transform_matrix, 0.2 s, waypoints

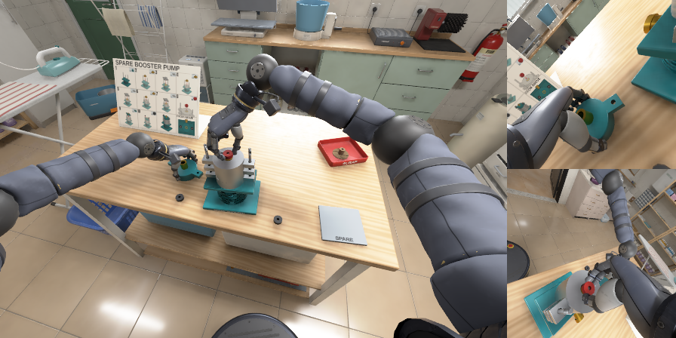R 540 17 209, 0 -1 -100, -23 97 -1, 19, tips 14 29 124, 24 64 125, 6 62 125, -10 40 60, -21 40 54. L 667 192 22, 0 0 -100, -83 56 0, 83, tips 15 0 124, 20 -97 125, 4 -98 125, -12 -94 121, -28 -93 108. Base. Head -6 48. Camera 129 -9 586, 67 -7 -74, -11 -99 0
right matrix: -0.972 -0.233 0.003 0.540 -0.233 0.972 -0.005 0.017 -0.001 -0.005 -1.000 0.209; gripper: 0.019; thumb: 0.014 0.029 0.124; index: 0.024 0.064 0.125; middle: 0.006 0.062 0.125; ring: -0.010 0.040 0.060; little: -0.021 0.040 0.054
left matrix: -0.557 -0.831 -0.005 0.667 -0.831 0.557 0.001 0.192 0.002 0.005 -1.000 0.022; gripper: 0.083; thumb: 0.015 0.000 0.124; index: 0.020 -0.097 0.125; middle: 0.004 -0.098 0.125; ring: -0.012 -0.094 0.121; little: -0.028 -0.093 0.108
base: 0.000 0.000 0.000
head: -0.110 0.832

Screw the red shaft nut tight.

right matrix: -0.980 0.200 0.003 0.539 0.200 0.980 0.003 0.018 -0.002 0.003 -1.000 0.209; gripper: 0.004; thumb: 0.017 0.050 0.117; index: 0.022 0.052 0.121; middle: 0.006 0.055 0.122; ring: -0.010 0.041 0.057; little: -0.021 0.040 0.053
left matrix: -0.556 -0.831 -0.003 0.667 -0.831 0.556 -0.001 0.192 0.003 0.002 -1.000 0.021; gripper: 0.068; thumb: 0.017 -0.019 0.124; index: 0.019 -0.087 0.126; middle: 0.005 -0.093 0.126; ring: -0.012 -0.092 0.122
